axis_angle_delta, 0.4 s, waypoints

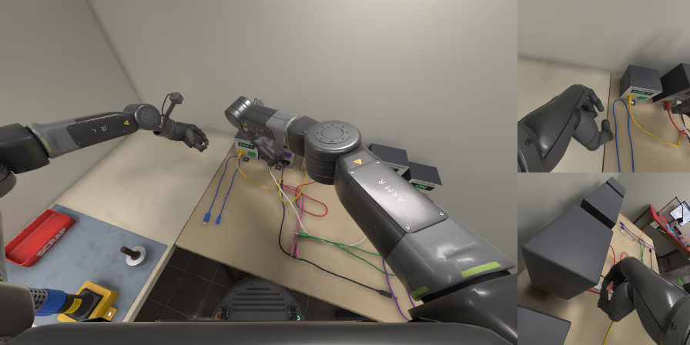R 539 -43 866, 4 0 -100, -40 -92 -2, 0, tips 16 38 107, 19 52 109, 7 45 63, -10 43 56, -22 42 51. L 565 188 912, -23 -64 -74, -94 -6 34, 9, tips 18 -30 107, 18 -64 108, 7 -44 75, -10 -40 66, -21 -39 59. Base. Head 0 50. Camera 85 4 1383, 61 0 -79, 0 -100 0

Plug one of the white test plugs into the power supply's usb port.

right position: 1.0 -0.8 0.3; rotation: -0.01 -0.97 0.24 2.5; gripper: 0.1; thumb: 0.4 1.5 -0.9; index: 0.4 -1.4 -1.0; middle: 0.0 0.0 0.0; ring: 0.0 -0.1 0.0; little: 0.1 0.0 0.0
left position: 0.0 0.0 0.0; rotation: 0.91 0.41 -0.01 0.1; gripper: 0.9; thumb: 0.0 0.0 0.0; index: 0.0 0.0 0.1; middle: 0.0 0.0 0.0; ring: 0.0 0.0 0.0; little: 0.1 -0.1 -0.1
base: 0.0 0.0 0.0
